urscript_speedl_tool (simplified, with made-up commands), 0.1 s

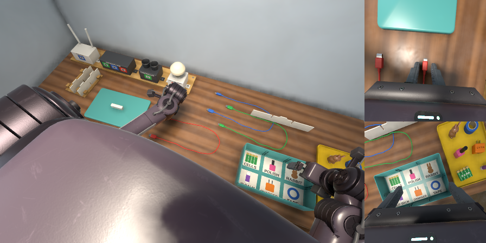R 400 580 112, 19 94 29, 83 0 -56, 110. L -92 729 423, -33 94 11, 32 0 95, 27. Base. Head 34 62. Camera 747, 0 88 47, 100 0 0

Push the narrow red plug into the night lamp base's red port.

right: speedl(in_tool([0.000, 0.000, 0.000, 0.00, 0.00, 0.00]), a=5)
right: rq_move(0)
left: speedl(in_tool([-0.004, 0.008, 0.002, 0.00, 0.00, 0.00]), a=5)
left: rq_move(192)
set_base([0.000, 0.000, 0.00])
set_head([0.00, 0.00])
